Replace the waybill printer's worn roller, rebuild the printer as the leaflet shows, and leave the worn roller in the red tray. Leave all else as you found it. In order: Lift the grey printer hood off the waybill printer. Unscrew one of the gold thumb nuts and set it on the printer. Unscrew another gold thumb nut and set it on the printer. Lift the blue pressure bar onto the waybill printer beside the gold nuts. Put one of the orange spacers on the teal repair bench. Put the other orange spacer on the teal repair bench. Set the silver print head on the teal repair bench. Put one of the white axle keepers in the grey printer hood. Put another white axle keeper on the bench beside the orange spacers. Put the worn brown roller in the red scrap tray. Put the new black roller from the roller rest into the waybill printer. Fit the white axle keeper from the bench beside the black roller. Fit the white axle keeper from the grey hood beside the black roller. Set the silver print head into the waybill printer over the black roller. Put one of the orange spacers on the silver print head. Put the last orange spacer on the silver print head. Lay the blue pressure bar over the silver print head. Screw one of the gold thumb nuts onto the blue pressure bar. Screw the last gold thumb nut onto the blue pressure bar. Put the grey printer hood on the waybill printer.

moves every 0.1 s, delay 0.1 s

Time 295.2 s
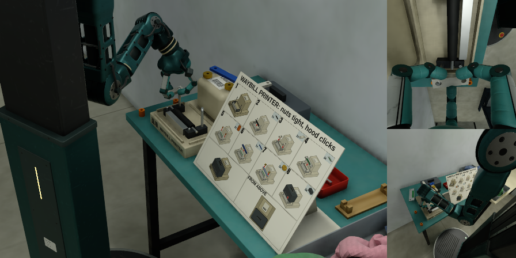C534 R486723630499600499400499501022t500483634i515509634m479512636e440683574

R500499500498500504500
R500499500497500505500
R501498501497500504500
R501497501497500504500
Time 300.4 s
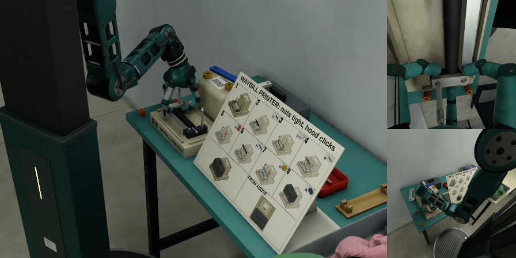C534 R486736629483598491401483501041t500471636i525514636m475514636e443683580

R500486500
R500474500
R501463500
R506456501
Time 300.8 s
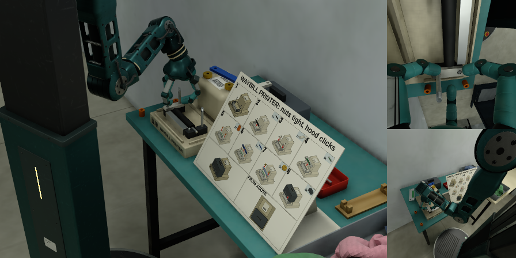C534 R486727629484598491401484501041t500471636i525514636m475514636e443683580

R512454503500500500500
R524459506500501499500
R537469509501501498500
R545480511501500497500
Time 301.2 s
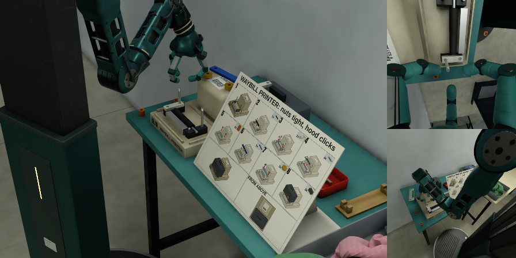C534 R493709631485599492401485502041t500471636i525514636m475514636e449682588

R548489512501500497500
R550495512502501497500
R550500511502501496500
R550504511502501496500
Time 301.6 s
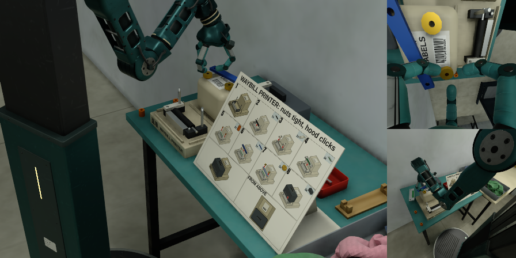C534 R515704636489599494401489503041t500471636i525514636m475514636e462678598

R550506512502501496500
R549509512502501495500
R549512512502501495500
R548514512502500495500
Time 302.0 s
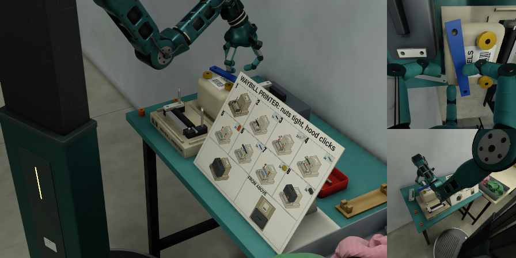C534 R535707641493600496400493504041t500471636i525514636m475514636e474672604

R547517512503500496500
R540521510503501496500
R532523508502501496500
R519520505
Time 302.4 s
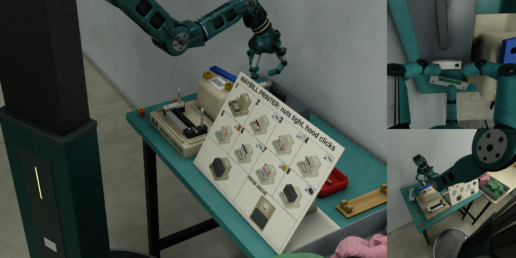C534 R556715646498600499400498504041t500471636i525514636m475514636e485664608

R507515503
R500509502
R499503501
hold
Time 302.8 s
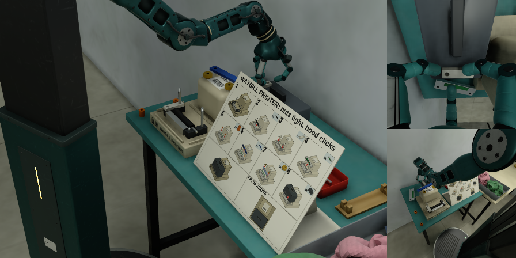C534 R560721647499600500400499505041t500471636i525514636m475514636e489661610

hold
R500506500
R500511500t500504500i498499500m502499500
R500512501t500510500i493496500m507496500
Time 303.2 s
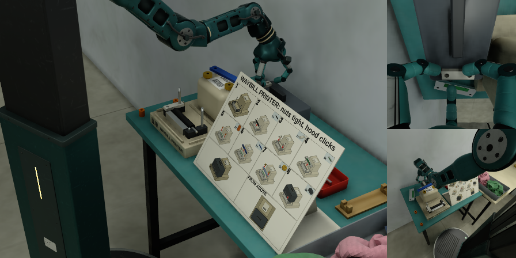C534 R560723647500600500400500505041t500471636i525514636m475514636e488661610

R500511501t500512500i490494500m510494500
R500507501t500499500i499500500m501499500
R500503500t500499498i498499497m503498497
Rt500502496i494497495m508495494
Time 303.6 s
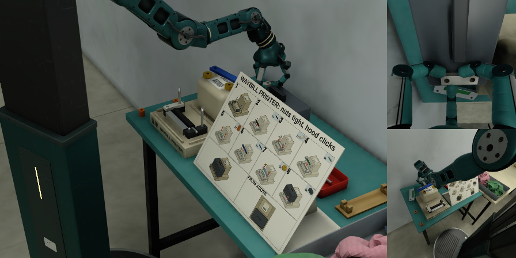C534 R560726647500600500400500505027t500480637i519511637m480512637e489660610

Rt500507496i491495494m510494493
Rt500505498i494496497m508496496
hold
hold
R500493500i495497497
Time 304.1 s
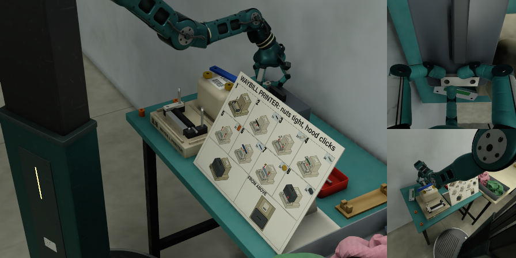C534 R560727647500600500400500505025t500480635i517510634m480511635e489660610

R499485499
R494473495m508495495
R486465488
R475467479m509495495
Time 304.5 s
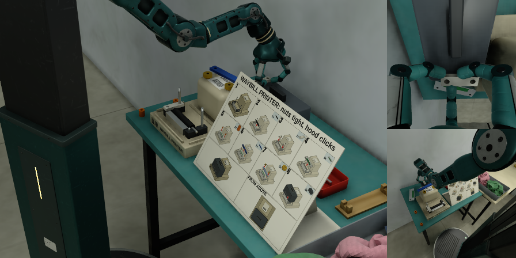C534 R559720646500600500400500505025t500480635i517510634m480512635e487662609

R465474470t500504497i494497496m510494494
R460483466500499501500
R459489464
R458493463
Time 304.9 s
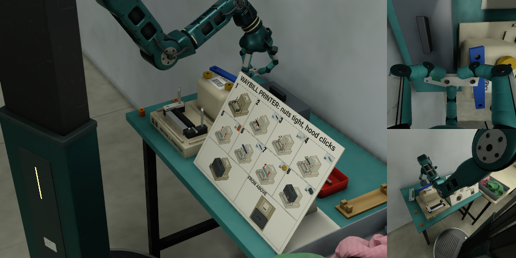C534 R548709637501600501400501504025t500481634i517510634m480512635e476672600

R458496463499499501500
R458499463
R458501463
R458504464
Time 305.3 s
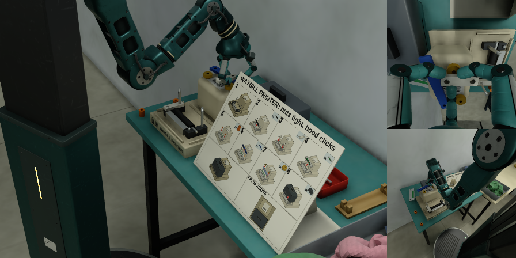C534 R527706619501600501400501503024t500481634i517510634m480512635e460680588

R459509465499499501500
R465517470
R474524477
R486523487
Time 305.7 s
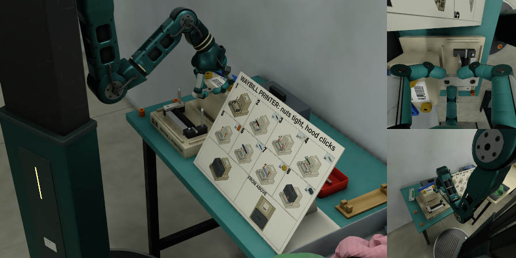C534 R511708606501600500400501502024t500481634i517510634m480512635e441683576

R496518496
R500510501
hold
hold
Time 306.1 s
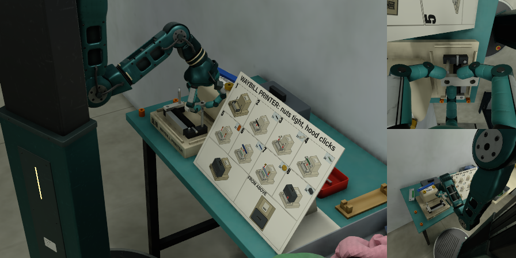C534 R506717601500600500400500502024t500481634i517510634m480512635e434683573

hold
R500500500499500500500
R500501500498500499500
hold
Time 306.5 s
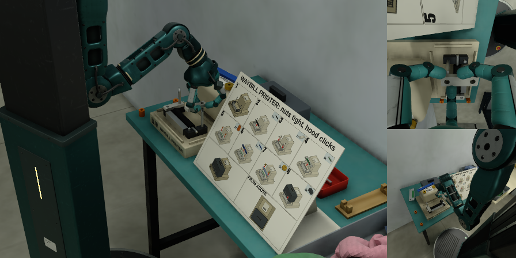C534 R506718601500600499400500502024t500481634i517510634m480512635e434683573

R500502500
R500504500
R500506500
R500508500
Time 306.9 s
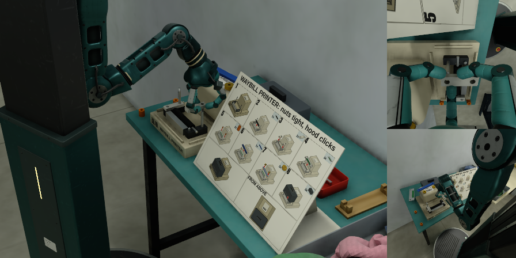C534 R506719601501600498400501502024t500481634i517510634m480512635e434683572

R500509500
R500508500
R500506500
R500504500
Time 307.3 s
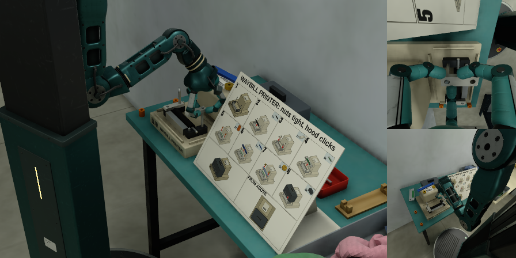C534 R506722601501600498400501502024t500481634i517510634m480512635e433683572

hold
hold
hold
R500503500
R500508500
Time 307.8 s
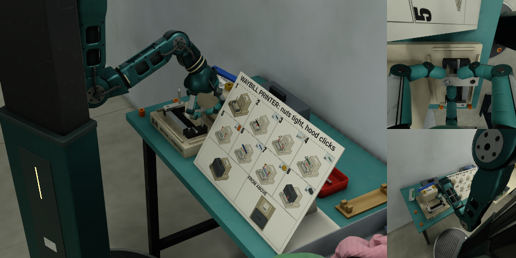C534 R506723601501600498400501502024t500481634i517510634m480512635e432683572

R500514500
R500518500
R500520500499499500500
R500519500
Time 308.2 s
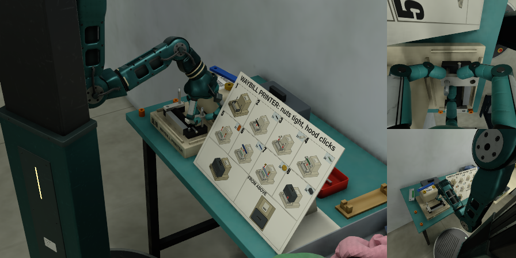C534 R506729601501600498400501502024t500481634i517510634m480512635e431683571

R500514500500500500500
R500508500
R500504500
hold
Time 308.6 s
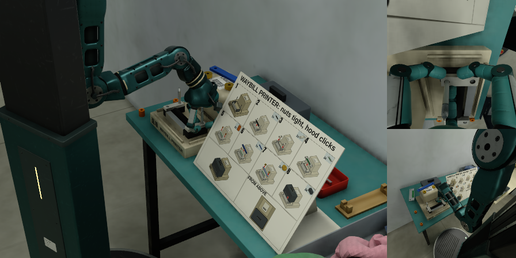C534 R506735601500600497400500501024t500481634i517510634m480512635e431683571

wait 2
Rt500501499i498499498m507496496
Rt500495501i503502501m500500499
Rt500491502i507504502m496502501
Rt500491503i508505503m495503502
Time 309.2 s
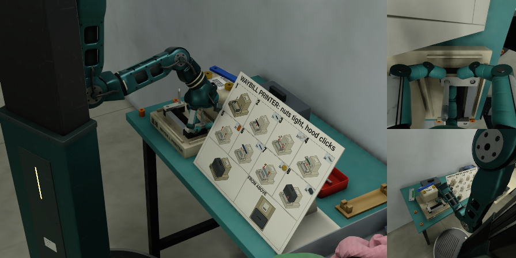C534 R506736601500600497400500501025t500481634i517510634m480512635e431683571

Ri507504502
Rt500498501i503502501m498501501
hold
Rt500501499
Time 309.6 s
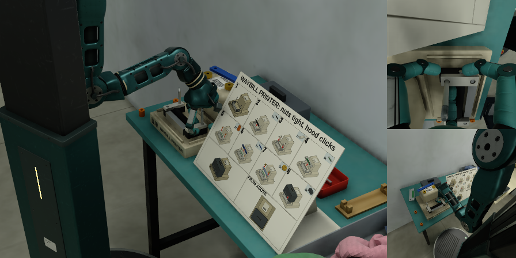C534 R506736601500600497400500501041t500471637i525514636m475514637e431683571

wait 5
R500499500
R500494500
R500487500
R500474500
R500463501t500497500i502501500m498501499
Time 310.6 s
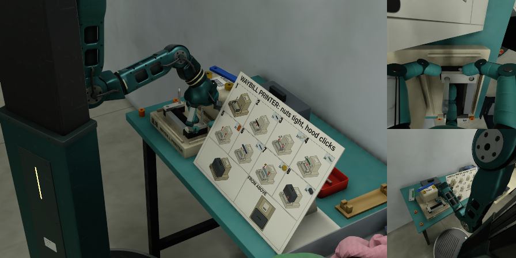C534 R506734601500600497400500501040t500472636i525514636m475514637e431683571

R501455503t500493505i507504506m493504506
R503452507500498501500t500489511i511507513m488507513
R507456518500495501500t500486514i513507514m489506513
R512463530500492501500i509505510m491505510
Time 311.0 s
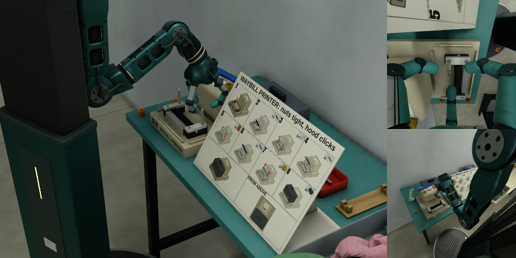C534 R507714603501600498400501500055t500465642i531518643m469518643e436683574

R516472539500490501500t500495505
R518481544500489501500m498501502
R518488547500488500500
R519493548501488500500t500498500
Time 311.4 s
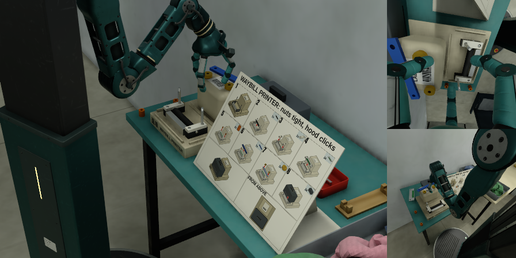C534 R513701618500600498401500486075t500456652i540523653m460523653e452682585

R519498548501488500500
R519501547501488500500
R519504547501488500500
R519507548502488500500
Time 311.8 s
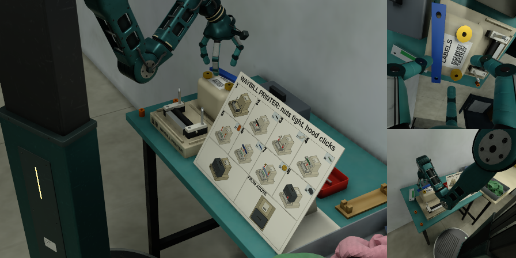C534 R521700639500600498405500468076t500454652i540523653m460523653e464678597

R519511547502488500500
R519514546501488500500
R518518545501488500500
R517522544502489499500
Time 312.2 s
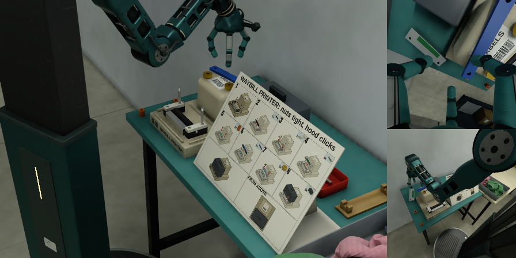C534 R529703658500600498412499453076t500454652i540523653m460523653e472671609

R516529539502490499500
R514534534502491500500
R511538525502494500500
R507538515502496499500
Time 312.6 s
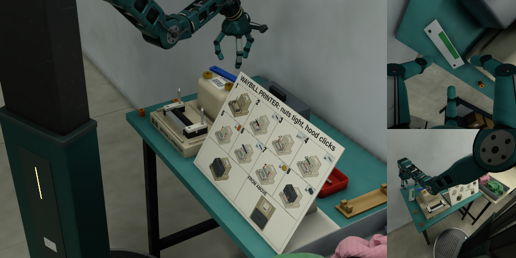C534 R537716678499600499422498438076t500454652i540523653m460523653e479662619

R503529506
R501518501
R500510499
hold
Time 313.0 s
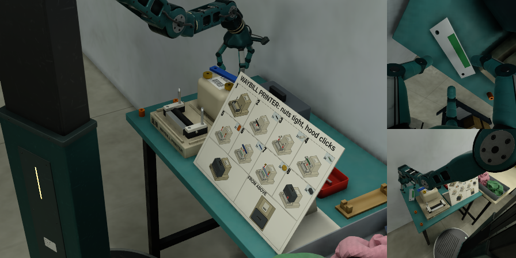C534 R538728682499600500424499435076t500454652i540523653m460523653e482657622

R500501500500500500500
hold
R500500500
hold
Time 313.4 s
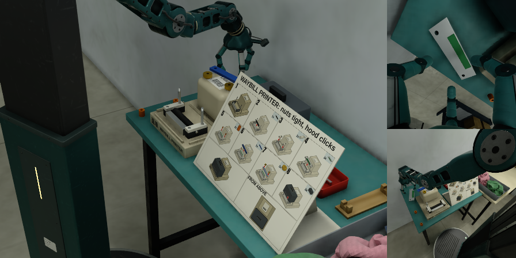C534 R538729682500600500424500435076t500454652i540523653m460523653e482657623

R500505499e500506500
R500513500e500514500
R500520500e500520500
R500523501e500521501
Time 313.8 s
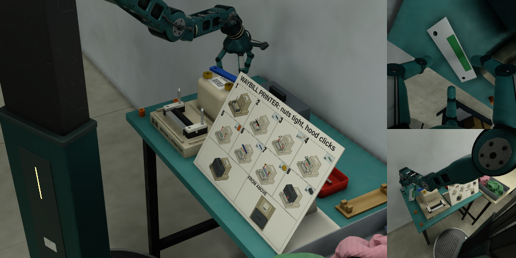C534 R538733682500600500424500435076t500454652i540523653m460523653e482660622

R500522500e500521500
R500517500e500520500
R500508500e500512500
hold
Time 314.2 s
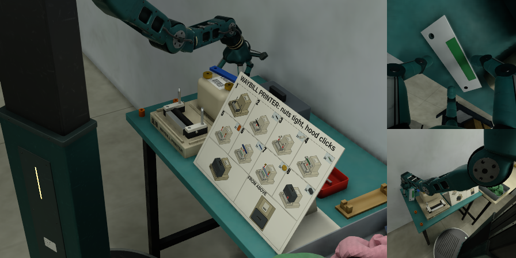C534 R538742682500600500424500435076t500454652i540523653m460523653e482669622

hold
hold
hold
R500505500
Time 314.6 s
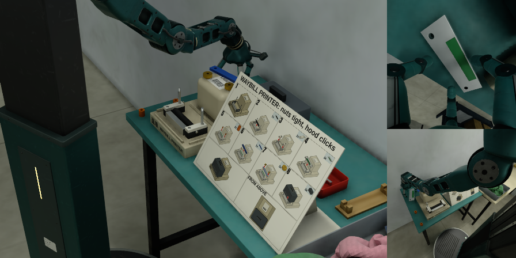C534 R538742682500600500424500435076t500454652i540523653m460523653e482670622

R500510499t500502500i497498499m503498499
R500512500t500508493i492496491m507496491
R500511500t500511488i489494486m510494486
R500508500t500510491i495497496m505497496
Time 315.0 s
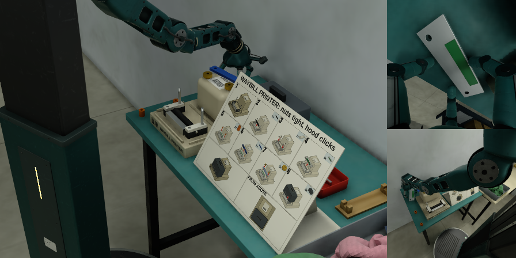C534 R538745682500600500424500435069t500457651i537521651m463521650e483669623

Rt500504502i497498505m503498505
R500501500t500503507i491495506m508496506
R499502499t500506505i485491500m512493501
R499505499
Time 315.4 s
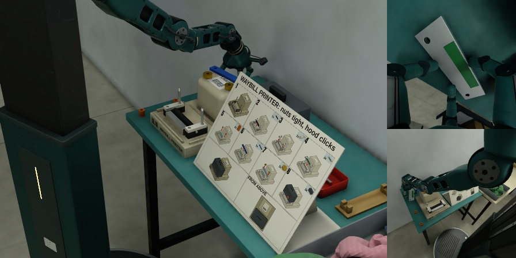C534 R539746682500600501424500435058t500465648i535520650m469518649e484667624

Rt500507495i483490491m511493492
Rm510494493
hold
R499505498i483490493
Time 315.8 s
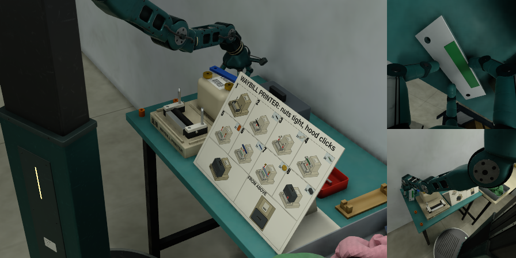C534 R539747682500600501424501435055t500467646i536521649m471517647e484667624

hold
Rt500504499i483490494m509495497
R499502498499498500500t500500502i488493498m504497500
R499501498t500493505i497498502m496503504
R499500498499498500500t500487506i503502504m489506506
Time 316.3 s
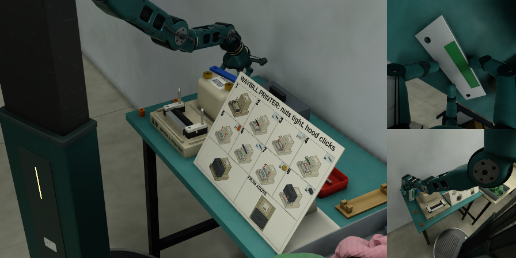C534 R539747682500600501425501434055t500467646i536521648m472516646e484668624

Rt500486506i504502504m488507506
Rt500489504i504502503m488507504
Rt500496501i502501501m494503501
R500500500t500500499m499501500
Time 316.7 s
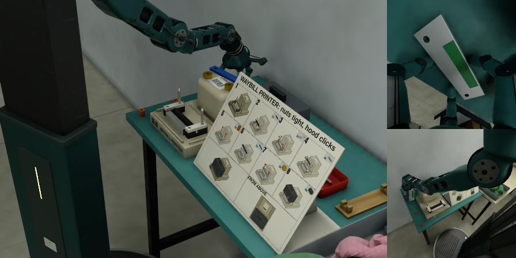C534 R538747682500600500426500433074t500454652i539523652m461522652e483668623

R500501500t500502499
R500501500m502499500
R500502500
hold
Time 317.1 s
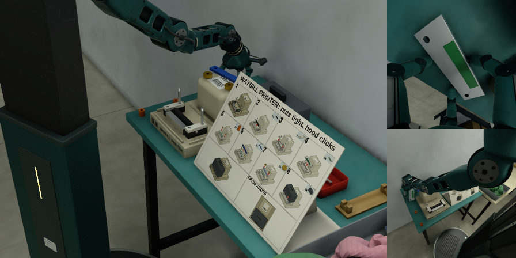C534 R538747682500600500426500433078t500453652i540523653m458524653e483668624

Rm502499500
Ri499500500
Rm503498499
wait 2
R500502500t500503500i497498499m502499499
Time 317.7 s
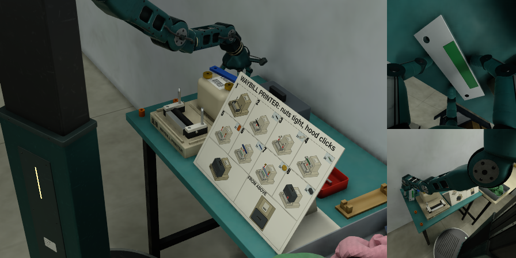C534 R538747682500600500426500433075t500454652i540523653m461523652e483668624

R500503499500499500500t500508493i493496492m506496492
R500504500t500511488i490494487m510494486
R500503500t500510490i494497495m504498498
R501500501t500506502i493496503m505497504
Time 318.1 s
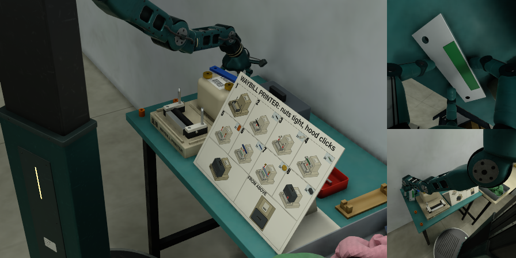C534 R538749682500600499426500432062t500462644i536521645m468519643e484668624

R500499500t500505507i487492504m509495505
Rt500506505i483490500m512493500
Rt500508498i482490493m513493493
R500504500t500509494i482489491
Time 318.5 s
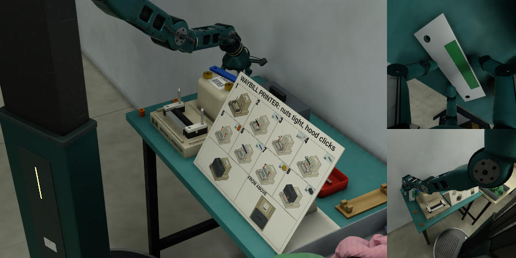C534 R538748682501600500426501432059t500465650i536521650m470518649e484667624

hold
Rt500506497i482489493
hold
hold
R500499499e500499499
